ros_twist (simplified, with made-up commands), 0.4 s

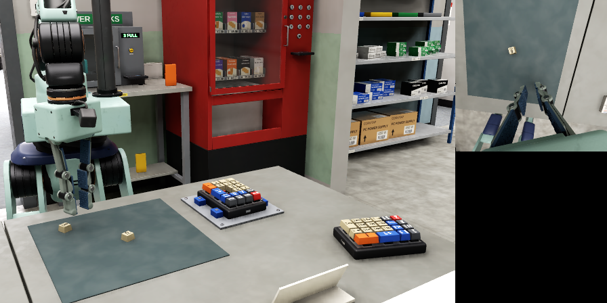R 508 -25 58, 1 1 -100, 52 -86 0, 22. Camera 1341 -91 385, -88 38 -28, 40 92 0

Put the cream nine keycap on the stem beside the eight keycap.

twist: {linear: {x: -0.007, y: -0.051, z: -0.039}, angular: {x: 0.00, y: 0.01, z: 0.06}}
gripper: {position: 0.022}
